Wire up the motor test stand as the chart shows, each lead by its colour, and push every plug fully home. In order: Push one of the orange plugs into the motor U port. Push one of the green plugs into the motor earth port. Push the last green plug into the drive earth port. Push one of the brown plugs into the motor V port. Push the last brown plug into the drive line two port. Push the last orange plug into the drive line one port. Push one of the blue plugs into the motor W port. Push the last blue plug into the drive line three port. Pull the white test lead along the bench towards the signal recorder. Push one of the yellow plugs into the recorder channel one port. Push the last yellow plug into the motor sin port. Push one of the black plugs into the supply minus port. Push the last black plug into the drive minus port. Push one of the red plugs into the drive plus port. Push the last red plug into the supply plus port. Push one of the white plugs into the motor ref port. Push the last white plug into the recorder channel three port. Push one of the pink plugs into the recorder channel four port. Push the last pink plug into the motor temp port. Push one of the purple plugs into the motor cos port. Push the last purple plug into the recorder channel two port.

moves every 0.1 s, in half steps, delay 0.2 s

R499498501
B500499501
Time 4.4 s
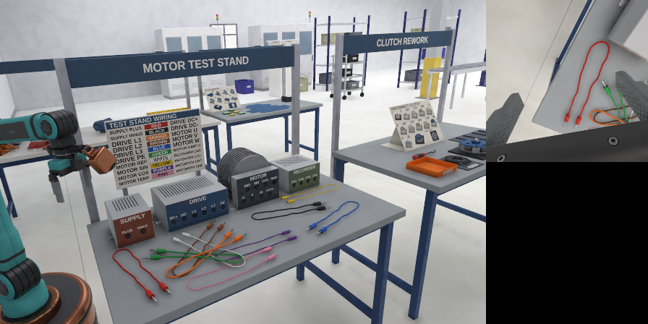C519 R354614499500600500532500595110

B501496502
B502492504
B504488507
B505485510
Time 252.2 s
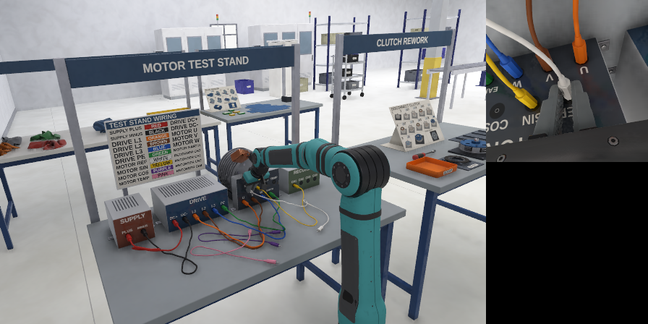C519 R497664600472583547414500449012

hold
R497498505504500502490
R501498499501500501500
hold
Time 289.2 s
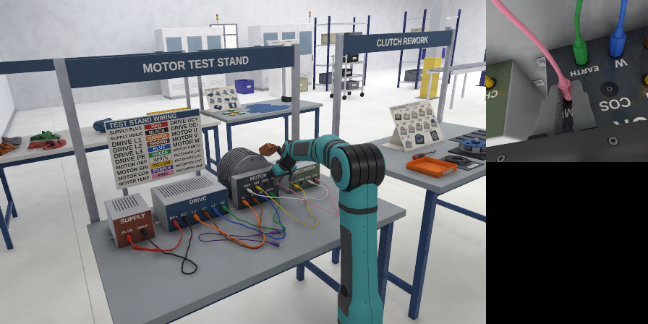C519 R529664618473584547413500450012

hold
hold
hold
R497498505503500500490
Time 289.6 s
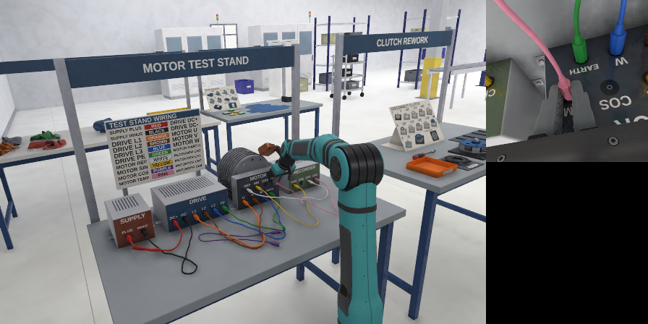C519 R529664619473584546413500450012

R500498500501500501500
R500498497
R499498499500500500512
R499498499
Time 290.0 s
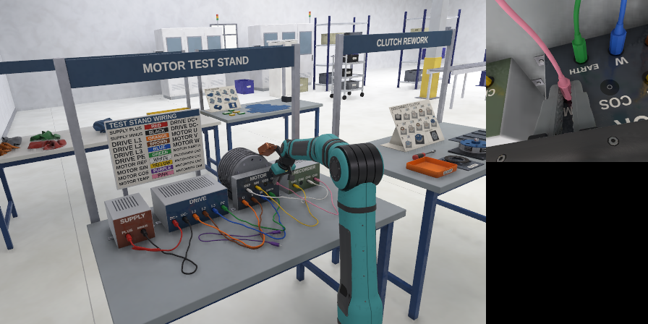C519 R529664619473585546414500450012

hold
hold
hold
hold
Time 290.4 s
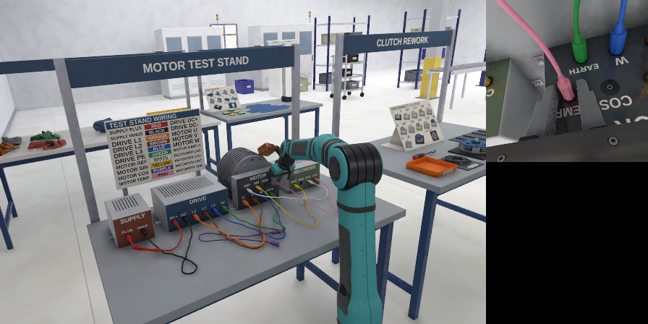C519 R528664619473585546414500450024

hold
R505484490
R508472482
R512454465501506499500
R511446450501514499500
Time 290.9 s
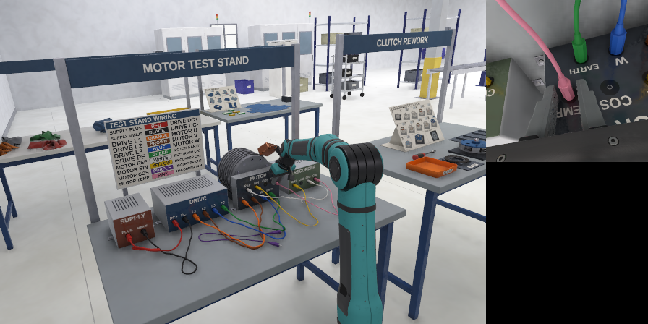C519 R529664619473585546414500450024

R504454429500532500500
R495470416500546500500
R487486407500560500500
R482494401500566500500
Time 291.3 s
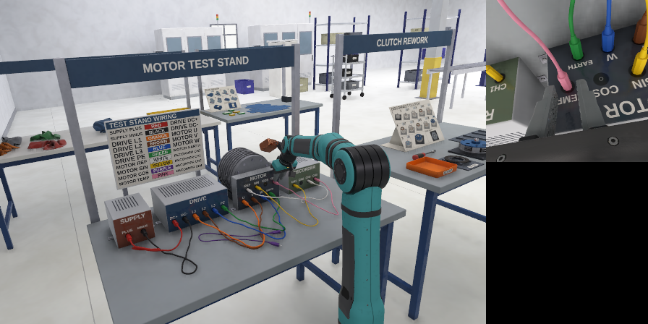C519 R530656612477585548410500456024

R479496398500570500500
R479496398499570501500
R481498397497572500500
R482498398499572499500
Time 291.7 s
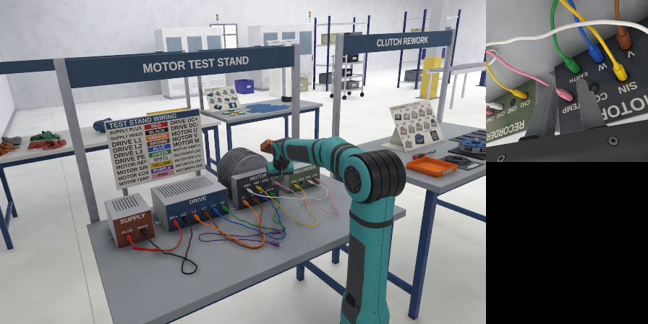C519 R528655597494585553401500490024

R482498398499572499500
R481498397500572500500
R479498395499572501500
R479500395499572501500
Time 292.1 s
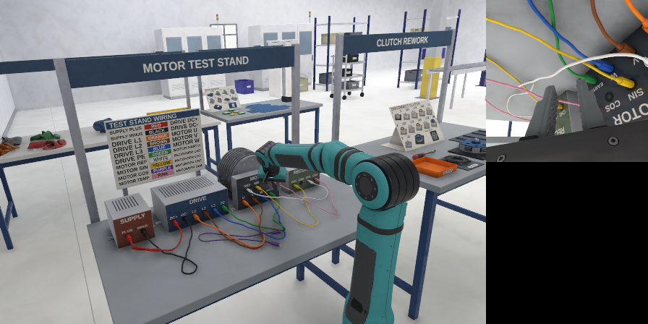C519 R525655582513585551403500525024

R479502395497572500500
R481506397496572501500
R483522406496572501500
R485540417496572501500
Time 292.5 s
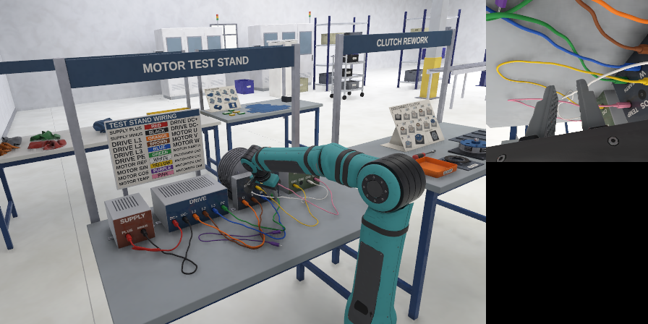C519 R521655564533585541424499565024

R486562430496570501500
R488572441496568501500
R490566453497556503500
R495552464499542501500
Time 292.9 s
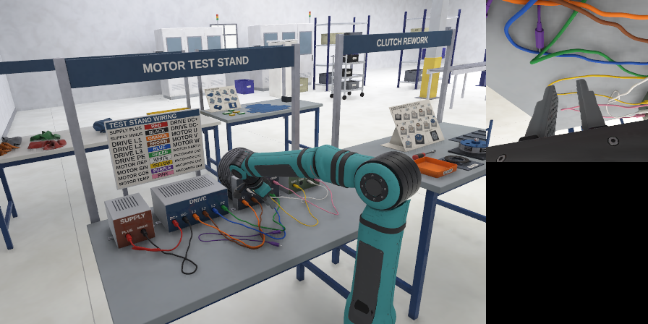C519 R518661550545586524455498590024

R497530479499526501500
hold
hold
hold
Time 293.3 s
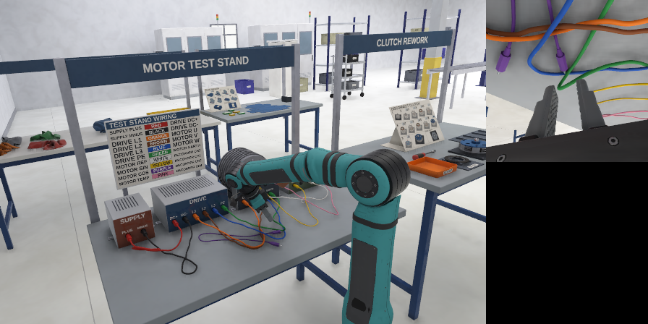C519 R517669544549586512479498598024

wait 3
R501500499
R503500500
hold
hold
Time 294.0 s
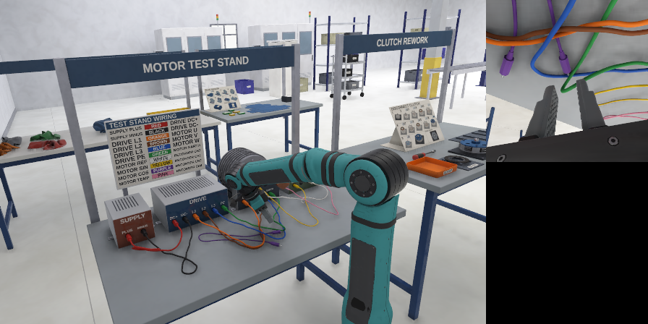C519 R517671543549587509483499599024

hold
R501504499500500492500
R501512499501500480500
R503526500503500465500
R504536499506502452500
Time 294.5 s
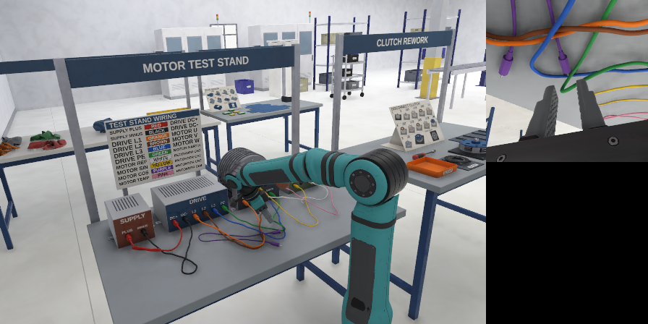C519 R517671543549586509483499599024

R507544499509502450500
R511546501507500454500
R517544501506500468500
R523540501
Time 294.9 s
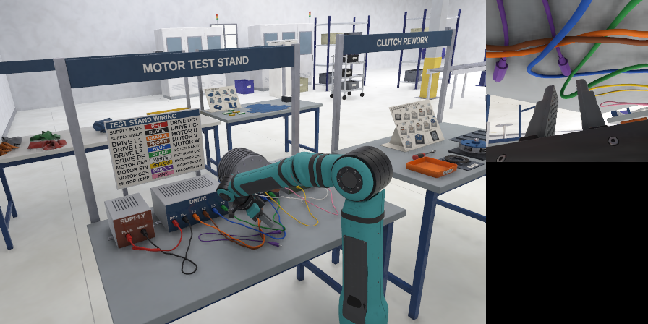C519 R517676543568572511484500599024

R520532501
R517522501
hold
R504502499500500500476
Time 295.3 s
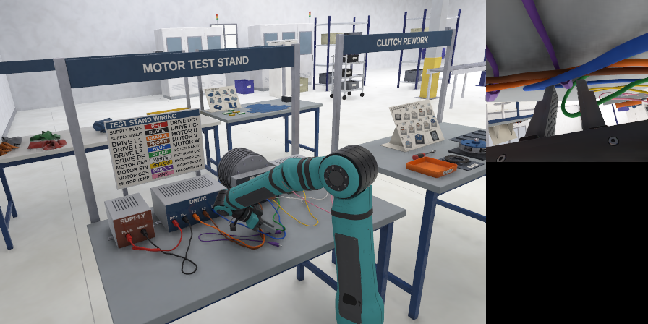C519 R520683544578562513484500599024

hold
R501498499
hold
hold
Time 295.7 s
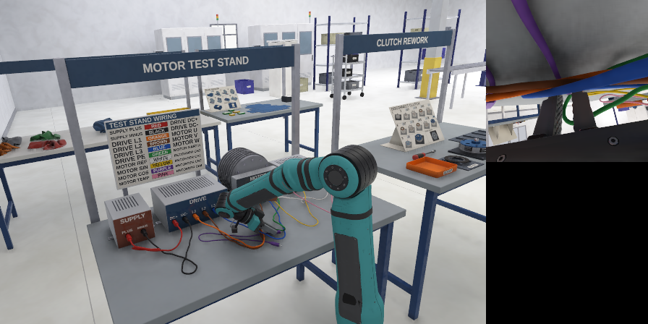C519 R521685544578562513484500599012

hold
R501498499500500500510
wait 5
R503498500500500503500
R507498502500500508500
R511498501498500513500
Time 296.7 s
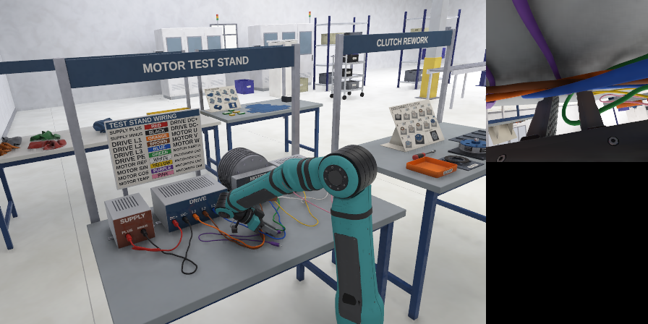C519 R521685544578561513484500599022

R513498499498500515500
R514498501498500518500
R513500502498500518500
R513500502498500518500
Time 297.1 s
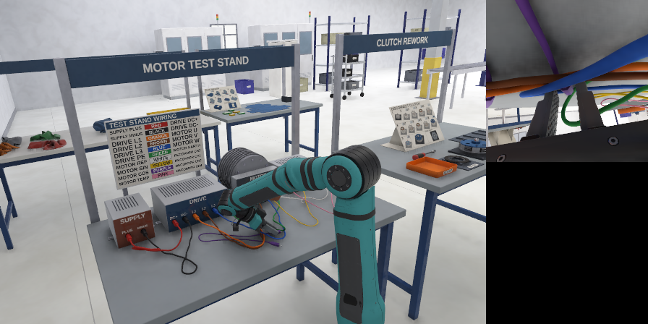C519 R522685544574566512484500599022

R511498501498500518500
R511498501498500518500
R514498501498500518500
R511498501498500515500
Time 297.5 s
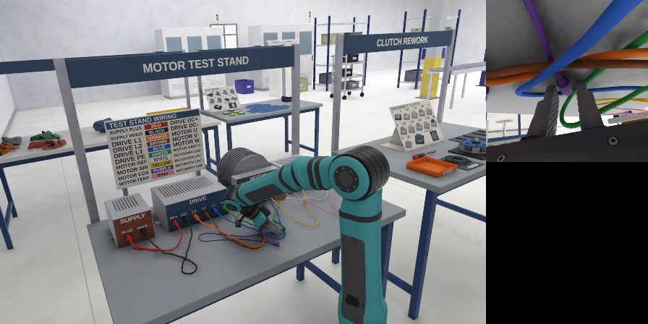C519 R524685544567573511484500599022

R508498500
hold
hold
R501498499501500501478
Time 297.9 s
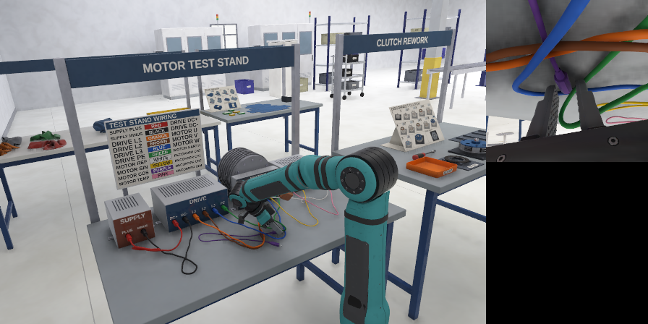C519 R526685545561579510484500599022

hold
hold
R501498499500500500500
hold
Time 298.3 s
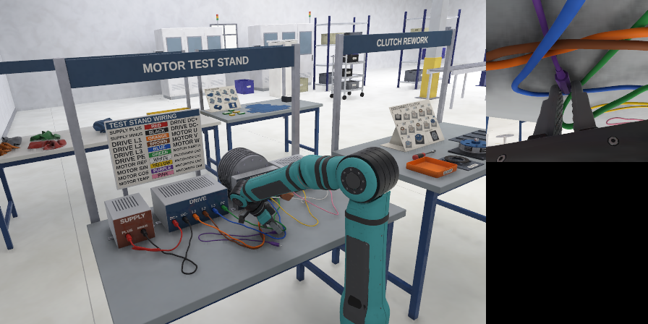C519 R526685545560579510484500599012

hold
R492492497
R479482495
R461468492
R450456491500496500500
R451442499499484501500
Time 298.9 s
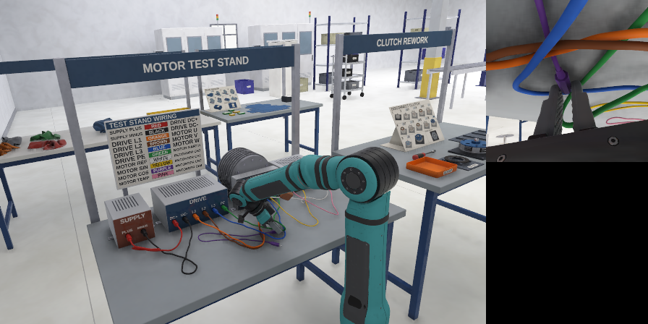C519 R525684545560579510484500599012

R461430508499470501500
R478418520499454501500
R491412529501442501500
R499408535501432501500
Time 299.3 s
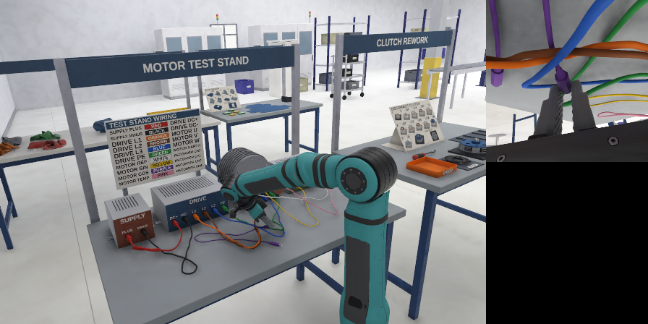C519 R517676544559580514477501597012

R503410540501430501500
R507422550501428501500
R509440561501428501500
R511462579501426501500
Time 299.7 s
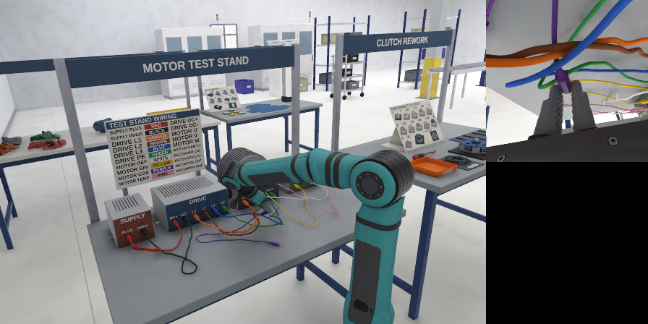C519 R516662550550580532445501583012

R512480589501426501500
R513492596501426501500
R514496597500426503500
R515498599500428503500
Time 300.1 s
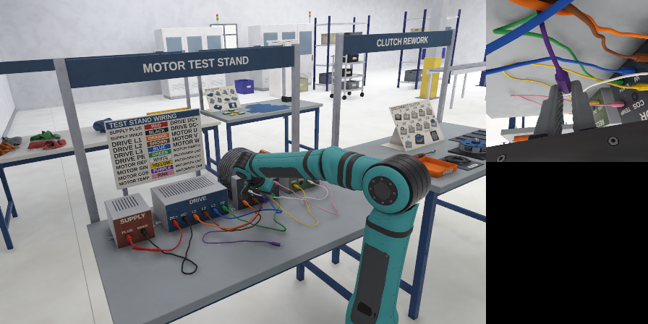C519 R517655559536581547419501559012

R515496599500428503500
R515498599501428501500
R514498597503428503500
R516500596503428503500
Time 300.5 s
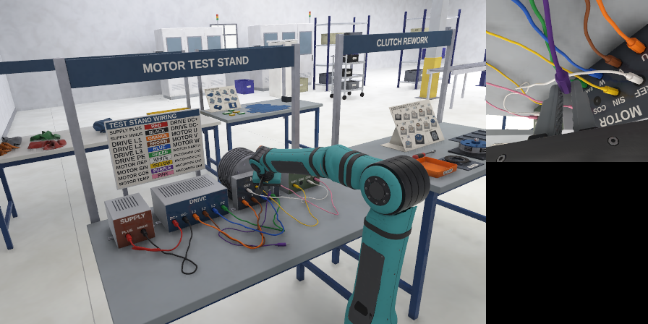C519 R519655577510582557401501516012

R514500594503430503500
R513510593501436501500
R506518588501442501500
R497530578501458501500
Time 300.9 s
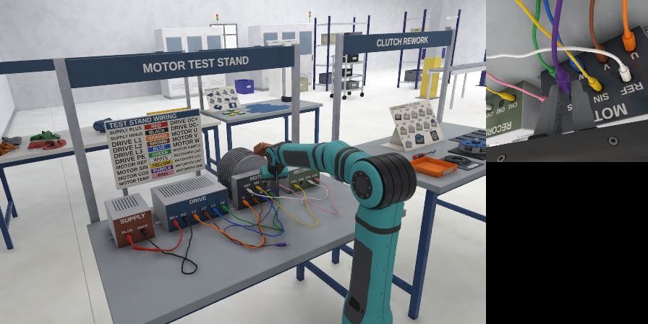C519 R521655593486582556403501475012

R488538567501472501500
R484534549
R485524532
R491512514
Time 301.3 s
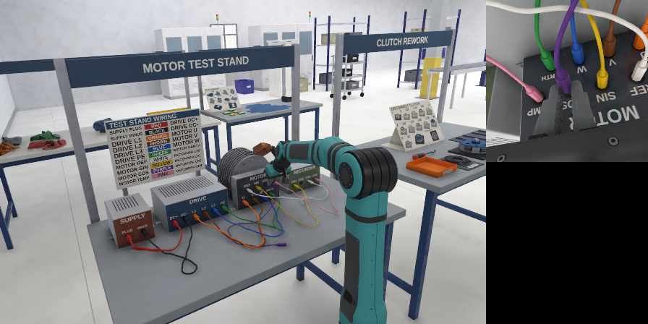C519 R521660606471582550413500450012

R496504504
hold
hold
hold
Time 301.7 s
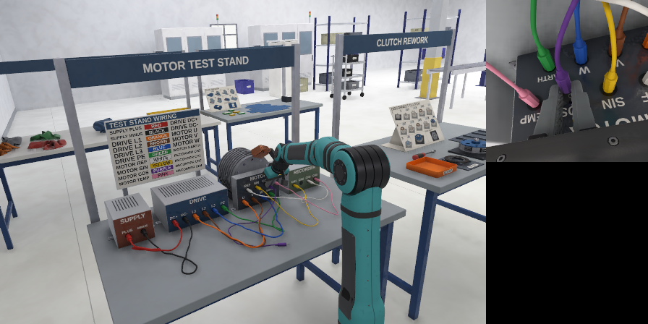C519 R519663611470581550414500448012

hold
hold
hold
R500496497
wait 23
R499496499500500500505
R496496501503500500500
R494496505504498502500
R491498508505498503500
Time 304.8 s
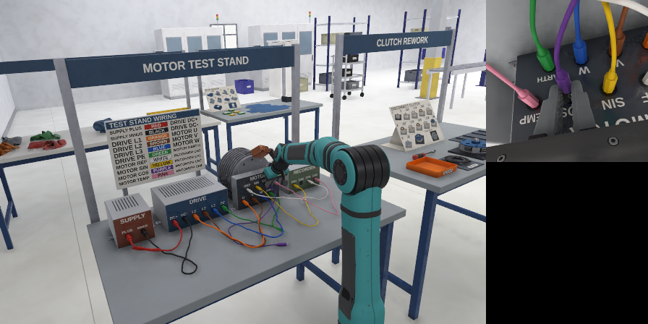C519 R519663611470581550414500448012

R491498511
R491498511
R492498512503500500500
R494498508
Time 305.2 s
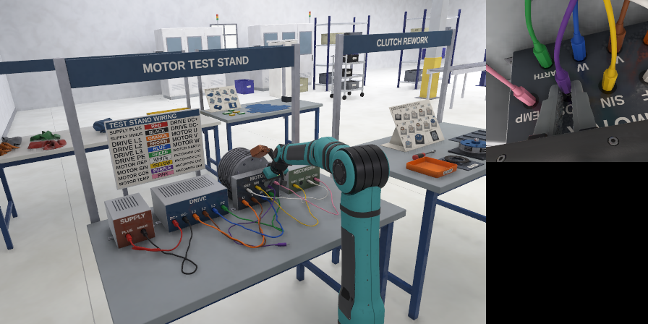C519 R518663612469580551415500448012

hold
hold
hold
hold
R497498503
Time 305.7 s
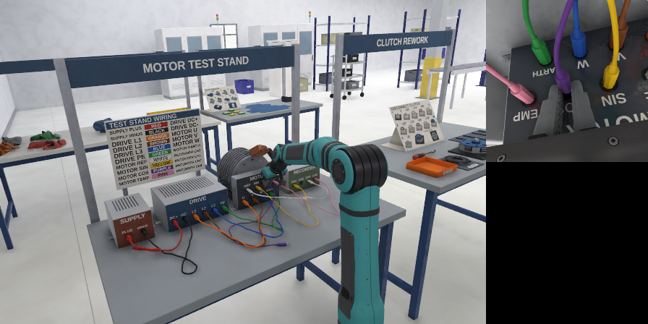C519 R517663614469580552415501448012

R496498504
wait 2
R497498500500500500490
R499496499
hold
R497496497501500499511
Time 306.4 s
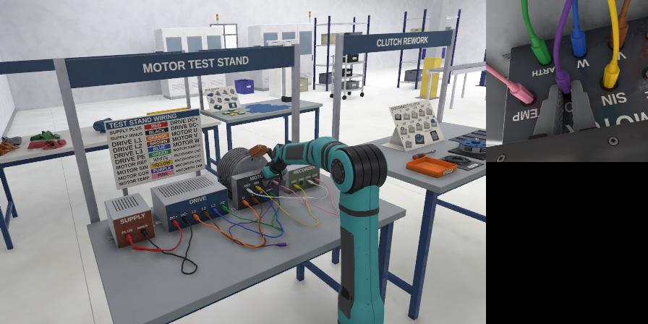C519 R517663614469580552414501448012

hold
R499498499
hold
hold
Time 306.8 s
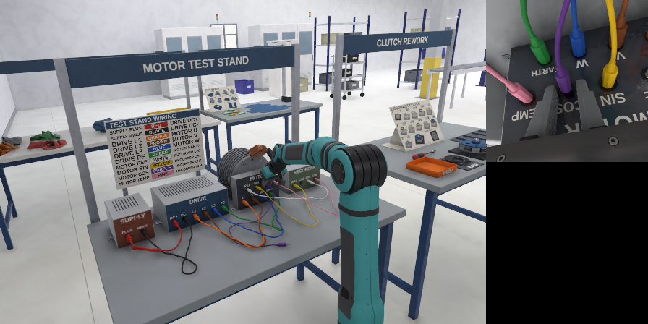C519 R517663614470580552414501449023

hold
R500498497
R503498495503500503500
R508498491
R509498486504500504500
R509498486504500504500
R509498486504500504500
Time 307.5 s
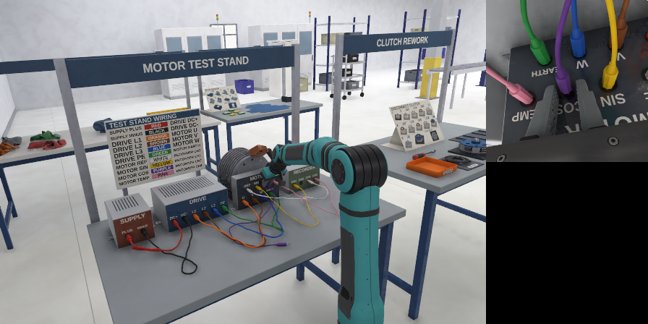C519 R517663614469579553414501448023

R509498486504500504500
R508498488
hold
hold
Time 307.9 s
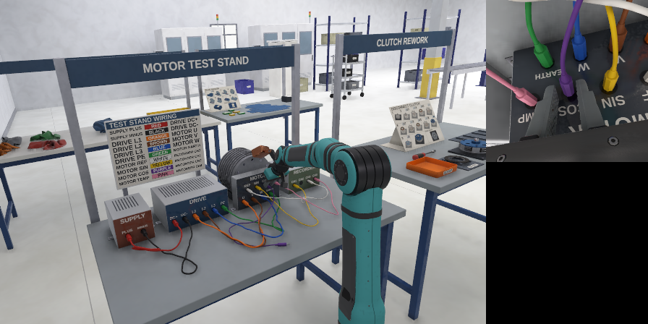C519 R518663612468578554414500449023

hold
R500498497500500500477
hold
hold
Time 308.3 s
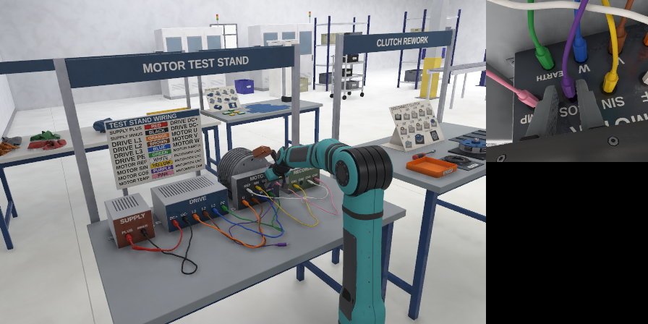C519 R519663611467577555414500449023

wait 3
R499496499
R497496503
R494496508
R491498511
R489498515
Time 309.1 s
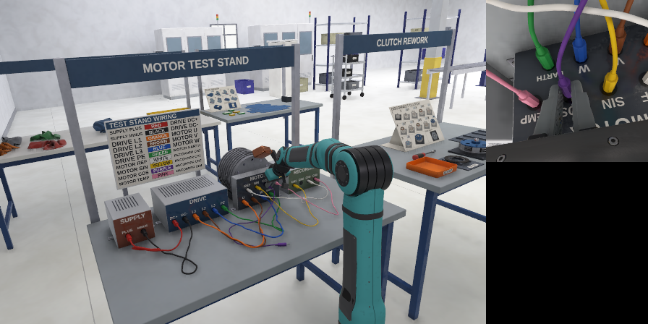C519 R519663611467577555414500449012

R488498516
R489498515504500502500
hold
hold
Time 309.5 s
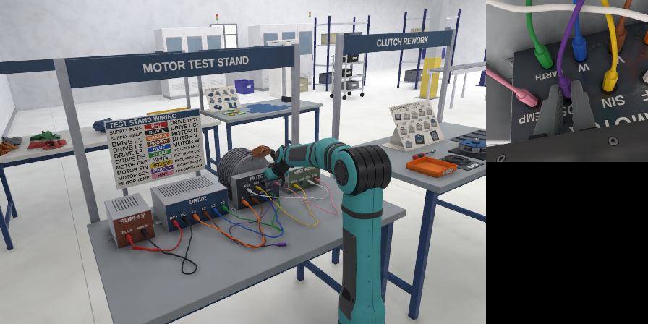C519 R519663612467578554414499449012

R498498504503500500500
R500498500500500500500
hold
R500498500501500501511
hold
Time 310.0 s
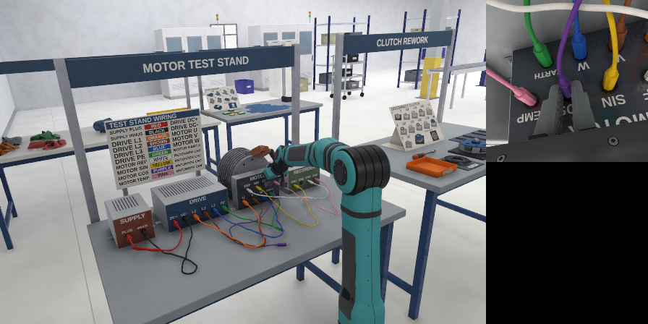C519 R518663612468578554414500449012

hold
hold
hold
hold
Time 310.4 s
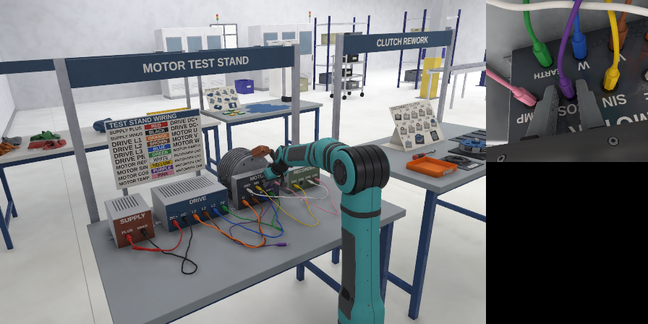C519 R518663613467578554414499449023

R503486489
R508472479501500499503
R516456461500506497500
R520448445500514497500
R517456423499530499500
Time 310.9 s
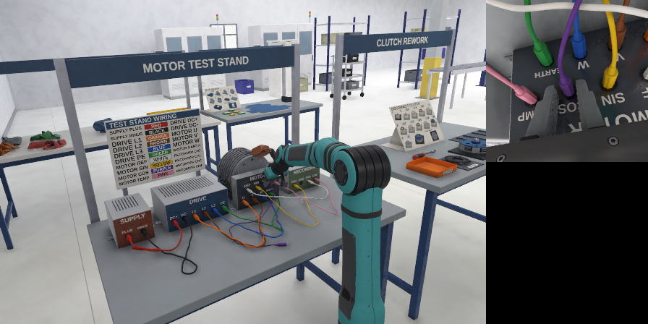C519 R519662612467577554414500449025

R511470410496546498500
R504484403496556498500
R501492402496562498500
R502496400496566498500
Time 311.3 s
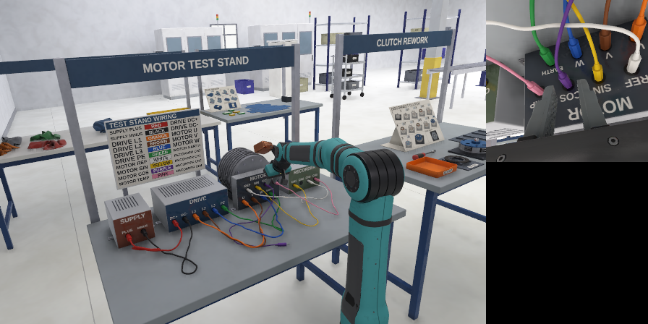C519 R521655601476578557408500461026

R502496397496568498500
R502496394494570500500
R502496391496572501500
R502498391496572501500
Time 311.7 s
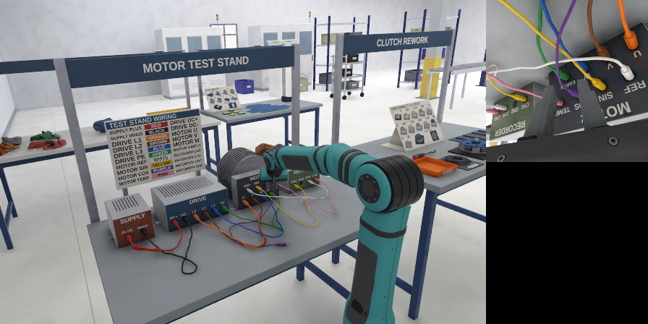C519 R521655585498580560400500496026

R504498390496572501500
R504500390494572500500
R502498388493572501500
R501498387494572502500
